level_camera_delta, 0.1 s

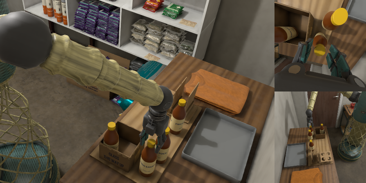R 129 836 668, 0 100 0, 86 0 -51, 54. Camera 1051, 6 66 75, 100 -9 0

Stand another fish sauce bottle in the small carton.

R500500500499500499460
